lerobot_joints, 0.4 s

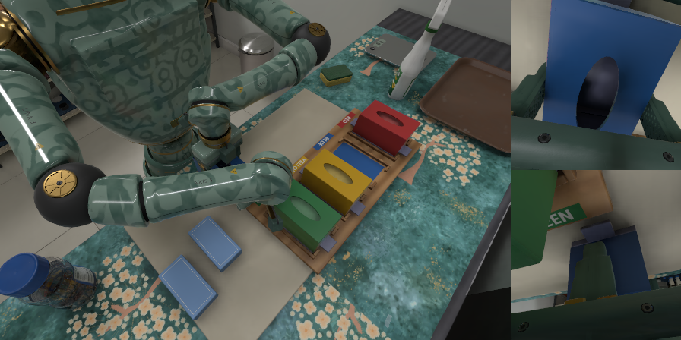R joints 88 12 -92 72 -110 108 32, 465 -19 59, -42 11 -90, -14 -99 -6, 0. L joints 85 10 -91 109 110 -110 134, 374 -20 68, -1 0 -100, -1 100 0, 82. Torso joints 264. Base. Camera 701 -209 609, -41 38 -83, 71 71 -2
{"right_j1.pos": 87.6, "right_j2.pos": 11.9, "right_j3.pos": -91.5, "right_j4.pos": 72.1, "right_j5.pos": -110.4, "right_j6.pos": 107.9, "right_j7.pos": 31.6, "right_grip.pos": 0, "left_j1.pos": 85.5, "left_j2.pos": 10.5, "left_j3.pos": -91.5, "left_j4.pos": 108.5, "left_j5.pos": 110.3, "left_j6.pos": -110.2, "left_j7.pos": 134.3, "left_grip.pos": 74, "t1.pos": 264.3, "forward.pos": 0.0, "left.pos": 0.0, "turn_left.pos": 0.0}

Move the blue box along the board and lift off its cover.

{"right_j1.pos": 85.1, "right_j2.pos": 10.8, "right_j3.pos": -92.2, "right_j4.pos": 71.0, "right_j5.pos": -110.9, "right_j6.pos": 105.6, "right_j7.pos": 30.9, "right_grip.pos": 0, "left_j1.pos": 85.8, "left_j2.pos": 10.6, "left_j3.pos": -91.4, "left_j4.pos": 108.7, "left_j5.pos": 110.7, "left_j6.pos": -110.2, "left_j7.pos": 134.5, "left_grip.pos": 65, "t1.pos": 264.3, "forward.pos": 0.0, "left.pos": 0.1, "turn_left.pos": 0.0}
